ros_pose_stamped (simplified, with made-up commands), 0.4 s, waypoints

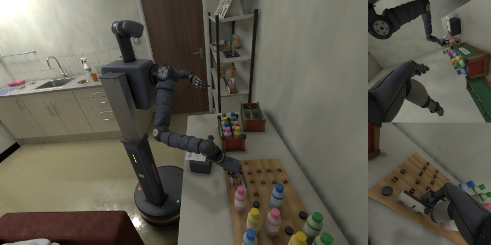R -179 -646 873, 0 0 -100, 37 -93 0, 0, tips 15 40 124, 24 53 125, 6 53 125, -10 40 62, -21 39 55. L 387 -333 1074, -4 -96 -28, 98 1 -18, 96, tips 15 12 123, 21 -106 124, 4 -106 125, -13 -107 122, -28 -104 102. Base. Camera -756 -765 1572, 73 42 -54, 42 -90 -13
right_pose: {position: {x: -0.1794, y: -0.6459, z: 0.8732}, orientation: {x: 0.982, y: 0.187, z: 0.000, w: 0.001}}
right_gripper: {position: 0.0000}
right_thumb: {thumb_x: 0.0152, thumb_y: 0.0404, thumb_z: 0.1236}
right_index: {index_x: 0.0236, index_y: 0.0534, index_z: 0.1254}
right_middle: {middle_x: 0.0064, middle_y: 0.0534, middle_z: 0.1250}
right_ring: {ring_x: -0.0096, ring_y: 0.0401, ring_z: 0.0616}
right_little: {little_x: -0.0207, little_y: 0.0394, little_z: 0.0555}
left_pose: {position: {x: 0.3865, y: -0.3326, z: 1.0741}, orientation: {x: 0.521, y: 0.608, z: -0.470, w: 0.371}}
left_gripper: {position: 0.0960}
left_thumb: {thumb_x: 0.0151, thumb_y: 0.0120, thumb_z: 0.1231}
left_index: {index_x: 0.0211, index_y: -0.1057, index_z: 0.1242}
left_middle: {middle_x: 0.0040, middle_y: -0.1062, middle_z: 0.1253}
left_ring: {ring_x: -0.0125, ring_y: -0.1069, ring_z: 0.1215}
left_little: {little_x: -0.0281, little_y: -0.1044, little_z: 0.1022}
base: {forward: 0.0000, left: 0.0000, turn_left: 0.000}

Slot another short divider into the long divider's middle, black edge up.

right_pose: {position: {x: -0.1716, y: -0.6521, z: 0.9349}, orientation: {x: 0.982, y: 0.189, z: -0.001, w: 0.001}}
right_thumb: {thumb_x: 0.0238, thumb_y: 0.0880, thumb_z: 0.0889}
right_index: {index_x: 0.0171, index_y: 0.0266, index_z: 0.1103}
right_middle: {middle_x: 0.0033, middle_y: 0.0283, middle_z: 0.1080}
right_ring: {ring_x: -0.0095, ring_y: 0.0405, ring_z: 0.0574}
right_little: {little_x: -0.0207, little_y: 0.0397, little_z: 0.0530}
left_pose: {position: {x: 0.3866, y: -0.3325, z: 1.0741}, orientation: {x: 0.521, y: 0.607, z: -0.470, w: 0.372}}
